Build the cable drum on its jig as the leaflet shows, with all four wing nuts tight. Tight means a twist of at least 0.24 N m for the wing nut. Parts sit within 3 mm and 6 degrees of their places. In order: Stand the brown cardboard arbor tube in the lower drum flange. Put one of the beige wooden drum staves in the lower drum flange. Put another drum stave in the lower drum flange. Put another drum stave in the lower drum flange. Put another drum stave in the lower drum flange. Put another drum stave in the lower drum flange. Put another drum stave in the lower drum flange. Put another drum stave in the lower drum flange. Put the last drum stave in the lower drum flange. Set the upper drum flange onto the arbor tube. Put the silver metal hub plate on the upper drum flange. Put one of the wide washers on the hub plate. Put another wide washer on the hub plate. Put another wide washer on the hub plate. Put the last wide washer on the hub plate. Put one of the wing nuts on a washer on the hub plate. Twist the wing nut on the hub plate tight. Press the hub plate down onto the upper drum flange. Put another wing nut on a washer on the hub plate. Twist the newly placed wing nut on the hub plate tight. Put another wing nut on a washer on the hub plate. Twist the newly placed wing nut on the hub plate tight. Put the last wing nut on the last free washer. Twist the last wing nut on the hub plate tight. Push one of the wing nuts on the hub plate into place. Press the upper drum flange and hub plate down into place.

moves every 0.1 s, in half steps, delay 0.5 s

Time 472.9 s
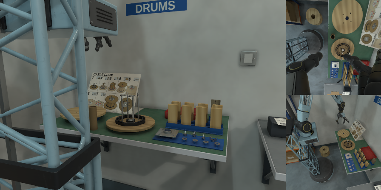C512 R436497521500600500539500592064t500455676i530625657m500542678r470625657e433340445

R502542499e500540500
R500548500e499546506
R500550500e499546506
R501548502e498544504
R501542502e500542500
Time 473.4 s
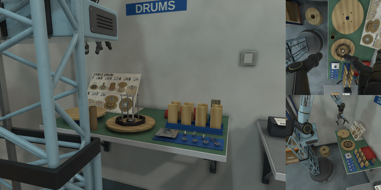C512 R436502521500600500539500592064t500455676i530625657m500542678r470625657e433344445

R500540500e500540497
R500540500e502540499
R500540500e500540497
R500544500e500542500
R502542499e500542500
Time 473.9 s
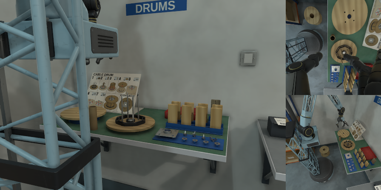C512 R436514521500600500539500592064t500455676i530625657m500542678r470625657e432356447

R502538499e500540497
R500540500e499540498
R500540500e500540500
R500542500e500540500
R500538500e500540497
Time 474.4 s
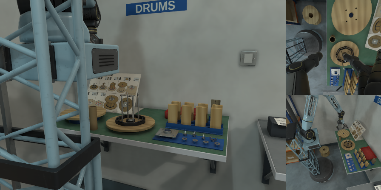C512 R436527521500600500539500592064t500455676i530625657m500542678r470625657e433368447

R500540500e500540497
R500544500e500542500
R502544499e500542500
R500542500e500542500
R500540500e500542500
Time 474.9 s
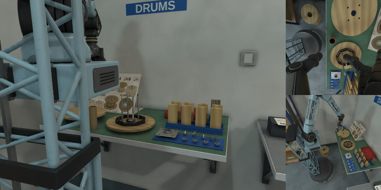C512 R436538521500600500539500592064t500455676i530625657m500542678r470625657e433379447

R500540500e500540500
R500538500e500540500
R502538499e500540497
R502536499e501540494
R500532500e501538492
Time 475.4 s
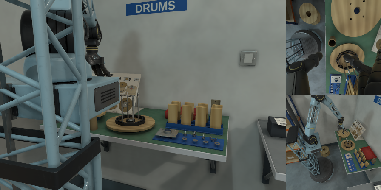C512 R436549521500600500539500592064t500455676i530625657m500542678r470625657e433390447

R500522500e501528494
R500514500e500516497
hold
hold
hold
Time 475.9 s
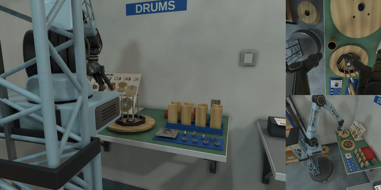C512 R436560521500600500539500592064t500455676i530625657m500542678r470625657e433401446

hold
R490522498t500503500m500498500
R482544497t500505500m500495500
R482554500t500505500
R487552500t500505500m500495500
R493546498t500505500m500495500
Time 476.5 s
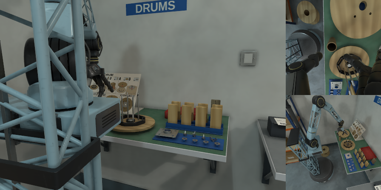C512 R436562521500600500539500592064t500455676i530625657m500542678r470625657e433405445

R499538498t500505500m500495500
R502522499t500505500m500495500
Rt500505500m500495500
Rt500506500m500495500
Rt500506500m500495500
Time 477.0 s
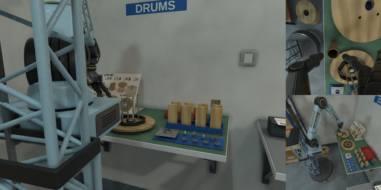C512 R433572520500600500539500592055t500459676i530625657m500537678r470625657e430410452

Rt500506500m500495500
R500500500t500502499i500499501m500496499r500499501
Rt500505498i500495504m500490497r500495504
R500496500t500508497i500493506m500485495r500493506
R500476500t500509497i500493506m500485495r500493506
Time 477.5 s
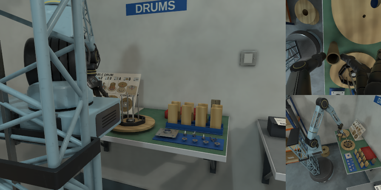C512 R432578520500600500539500592040t500466676i530625657m500530678r470625657e430413456

R504448502t500510497i500492506m500485495r500492506
R517416505i500492506m500485496r500492506
R529392507i500492506r500492506
R540380511i500492505r500492505
R549380512i500492505r500492505
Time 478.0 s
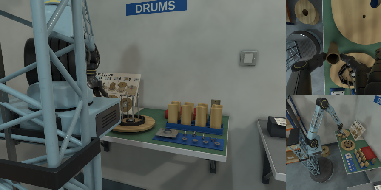C512 R432577520500600500539500592035t500469676i530621660m500528678r470621660e430413455

R553382514498498501500
R553382514i500494504r500494503
R561384518
R570394520i500497501r500495502
R590416525i500500499r500495502
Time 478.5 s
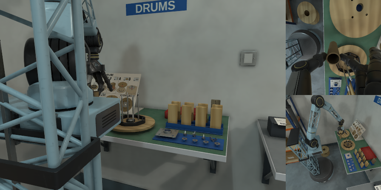C512 R438554522500600501539499592034t500470675i530609669m500527678r470609669e435402440

R606442529i500500499r500495502
R616486532i500497501
R612528530i500494503
R576576521
R536608509e505530563
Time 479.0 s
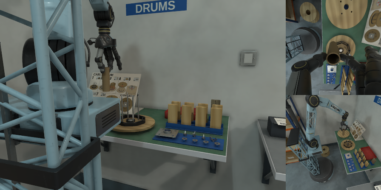C512 R454523526500600501538499592034t500470675i530600675m500527678r470600674e443396426

R511616501
R502612499
R502604499
R499594498
R497574500
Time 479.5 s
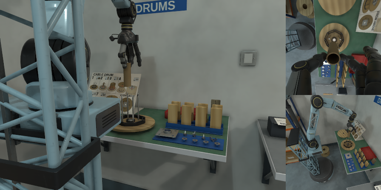C512 R481523533499600500538501592034t500470675i530596676m500527678r470595676e450400436

R499554498
R500528497
hold
hold
hold
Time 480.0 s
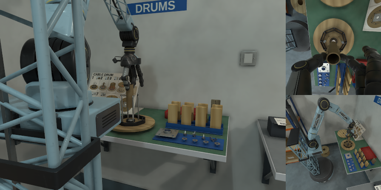C512 R483552533499600500538501592034t500470675i530595677m500527678r470595676e451408452

hold
R501514502502500499500
R503526500
R503532500
R502530499
